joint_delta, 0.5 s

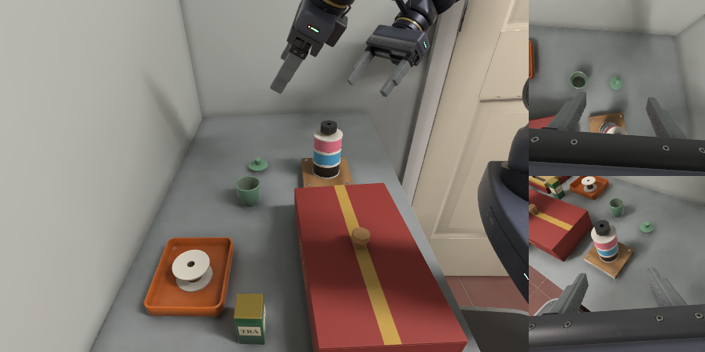R joints 10 -7 -16 124 38 43 84, 400 -265 168, 57 48 -67, 64 -76 0, 78. L joints -17 49 46 66 -62 67 -120, 565 -123 249, 49 -27 -83, -12 -96 24, 80. Torso joints 419. Base. Camera 528 408 415, 13 -80 -58, -99 -11 -6

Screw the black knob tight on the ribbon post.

L555441488576417322551500 B500500500
